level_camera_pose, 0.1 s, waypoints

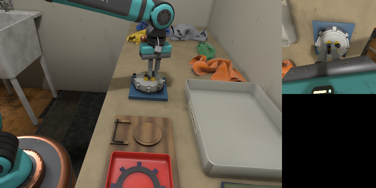R 63 365 620, 0 100 0, -97 0 -24, 14. Camera 460, 2 61 79, 100 -4 0
R516591405500600500403500476014

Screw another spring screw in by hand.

R516591405500600500433500426014
